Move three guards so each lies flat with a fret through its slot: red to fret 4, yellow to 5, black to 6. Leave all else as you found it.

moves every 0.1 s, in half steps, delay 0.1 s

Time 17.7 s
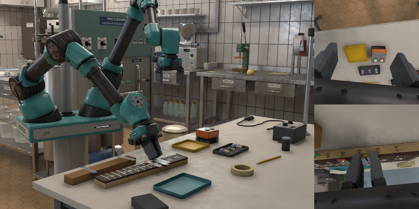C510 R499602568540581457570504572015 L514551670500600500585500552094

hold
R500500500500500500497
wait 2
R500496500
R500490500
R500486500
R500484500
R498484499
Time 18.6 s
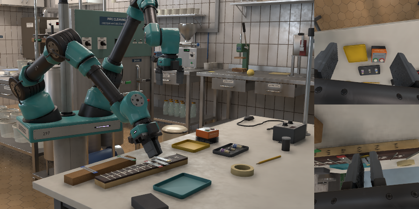C510 R499600568540581457570504572014 L514551670500600500585500552094

R496488495
R487494484501502498500
R476498471504506498500
R466500461505506496500
R464502457505506496500
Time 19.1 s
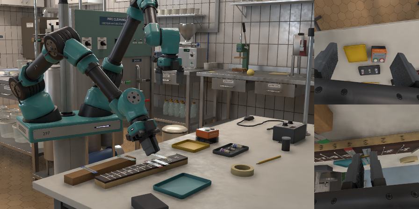C510 R496598565540581457571502570014 L514551670500600500585500552094

R466504459504506498500
R469506464504506498500
R479508475
R491508489
hold
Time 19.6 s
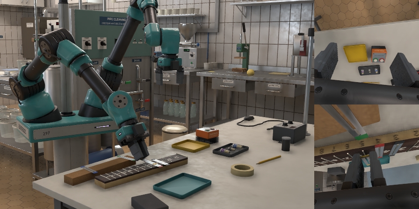C510 R487599555540582459574498567014 L514551670500600500585500552094

hold
hold
R501502498
R500506497
R500510497
R500510500
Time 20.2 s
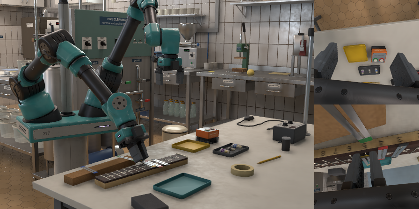C510 R487600554540582458574498567014 L514551670500600500585500552094

R500508500
R500504500
R500504500501500498500
hold
R500504500
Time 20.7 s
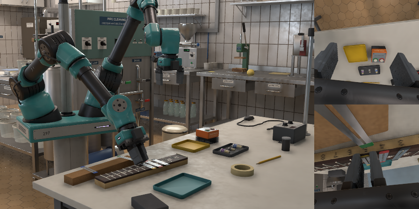C510 R487602554540582459574497567014 L514551670500600500585500552094

R500504500500500500504
hold
hold
hold
R500492500
R500482500
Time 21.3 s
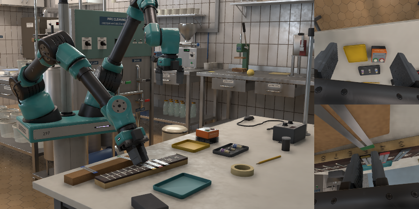C510 R487602554540582459574497567018 L514551670500600500585500552094

R502474501
R505474503
R515482510500500503500
R528492522501500506500
R538500532501500506500
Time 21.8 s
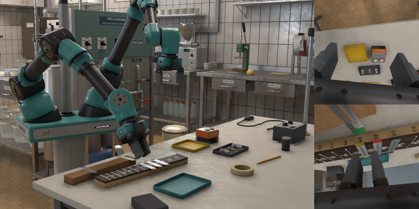C510 R489597556539582459574498567018 L514551670500600500585500552094

R542502534501502506500
R537504531
R527502521502500504500
R515500510
hold
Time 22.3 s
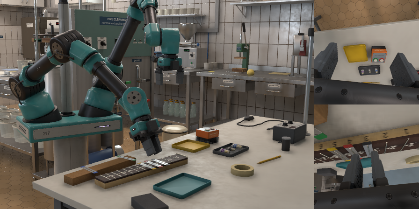C510 R498597564536585460575500567018 L514551670500600500585500552094

R498502499
hold
hold
R500504500
R500510500
R499516502
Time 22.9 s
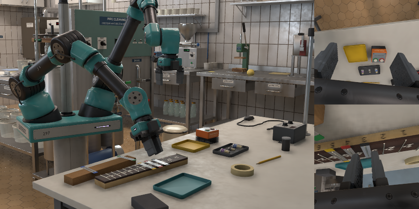C510 R498598564535585460575500567018 L514551670500600500585500552094

R499520502
R500518500
R500512500
R500506500
hold
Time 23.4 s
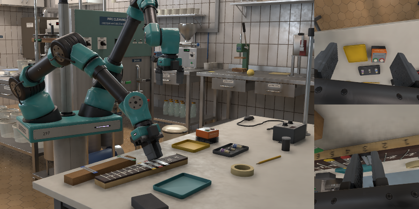C510 R498602564535585460575500567018 L514551670500600500585500552094

hold
R500500500500500500494
hold
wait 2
R500500500500500500497
hold
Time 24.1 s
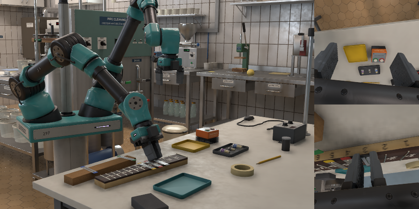C510 R498602564535585460575500567014 L514551670500600500585500552094

hold
R500494500
R500488500
R500482500
R498480499
R490482490
R478488479
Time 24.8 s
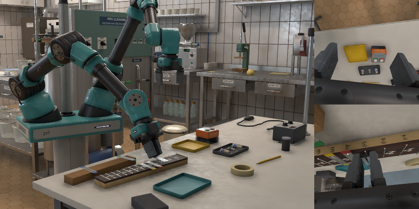C510 R498599564535585460575500567014 L514551670500600500585500552094

R461496465
R450500457
R445504453
R448506456
R461510465
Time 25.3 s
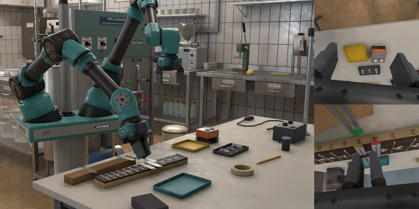C510 R488598555535585460575500567014 L514551670500600500585500552094

R479510481
R492506494
R497502498
hold
hold
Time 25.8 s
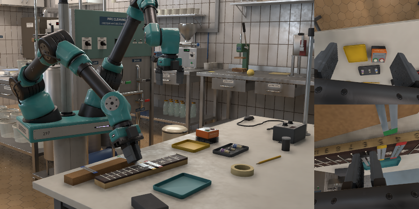C510 R482599550535585460575500567014 L514551670500600500585500552094

R502504501
R502506501
R500508500
R501510498
hold
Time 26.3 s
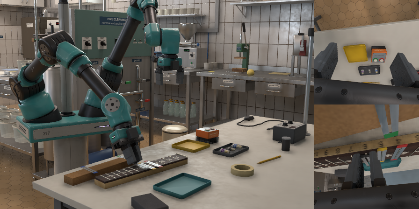C510 R482601550535585460575500567014 L514551670500600500585500552094

R500504500
R500504500
hold
R500502500
R500502500500500500503
